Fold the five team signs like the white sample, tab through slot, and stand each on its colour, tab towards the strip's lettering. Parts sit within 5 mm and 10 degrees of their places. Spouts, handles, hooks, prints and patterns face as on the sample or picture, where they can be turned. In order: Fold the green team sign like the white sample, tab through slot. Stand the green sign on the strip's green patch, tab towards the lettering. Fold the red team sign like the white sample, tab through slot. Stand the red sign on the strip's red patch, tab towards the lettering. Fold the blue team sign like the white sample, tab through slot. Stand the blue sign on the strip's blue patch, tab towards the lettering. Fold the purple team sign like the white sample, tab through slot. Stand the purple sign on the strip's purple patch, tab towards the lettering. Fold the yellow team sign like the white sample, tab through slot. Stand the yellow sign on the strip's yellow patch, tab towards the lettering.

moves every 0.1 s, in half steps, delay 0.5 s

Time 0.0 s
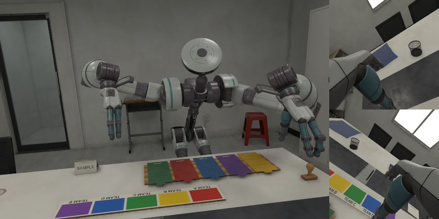C512 R451565460499600500517500401119t521486652i530630654m506630655e390521586 L614578429500600500483500598119t522514652i530370654m506370654e682575528

hold
R500496500 L500496500
R500490500e496502499 L500488500e492504497
R500480500e495498496 L499478502e484504497
R499470502e495490496 L497470501e484494499
R499462502e497480497 L500462500e485484499
R500454500e497476497 L500454500e484478497
R500452500e499472497 L500450500498500499500e482474496
R500452500e498468499 L500452500e485472499
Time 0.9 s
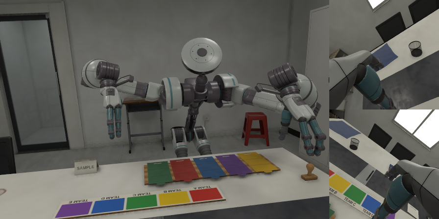C512 R451563460500600500517500401119t521486652i530630654m506630655e390521585 L614577429500600500483500598119t522514652i530370654m506370654e682575528

R500458500498500499500e498466499 L502456501e487470500
R500456500e500464500 L500456500e487466500
R500460500e500464500 L500458500e489466501
R500458500e500462500 L498458499e489466501
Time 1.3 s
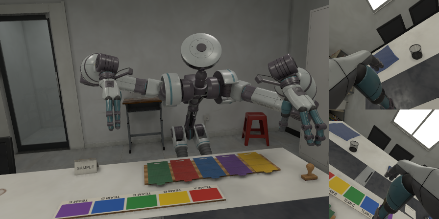C512 R451554461499600500517500401119t521486652i530630654m506630655e389517585 L613568429500600500483500598119t522514652i530370654m506370654e678572527

R500460500e500462500 L500460500e491466501
R500460500e500460500 L500460500e493464502
R500456500e500460500 L502458501e491464501
R500454500e499458502 L500454500e491462501
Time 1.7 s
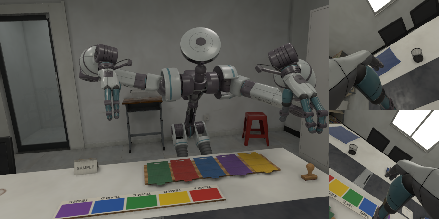C512 R451545461500600499517499401119t521486652i530630654m506630655e389510585 L614558429500600499483501598119t522514652i530370654m506370654e675566527

R499458502e501456503 L500456500e491462503
R499460502e501456504 L498460499e492464506
R500456500e501452504 L500456500e490460505
R500452500e501448504 L500452500e490458505
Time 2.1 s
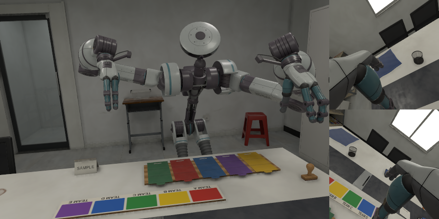C512 R451536461500600499517499401119t521486652i530630654m506630655e389502585 L613549429500600499483501598119t522514652i530370654m506370654e673558527

R500454500e501446504 L500454500498500499500e491458508
R499454502498500499500e502446507 L499454502e493456508
R499458502e502446507 L499456502e492458510
R497454501e502442507 L499452502e489456509
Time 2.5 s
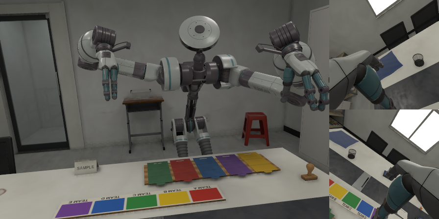C512 R451527461500600499517499401119t521486652i530630654m506630655e389492585 L613540429500600499483501598119t522514652i530370654m506370654e671550528

R498456499e503440505 L500454500e488454511
R500454500e504436508 L500454500e487452513
R499456502e506434508 L500456500e485454514
R499454502e506432508 L500456500e484454516
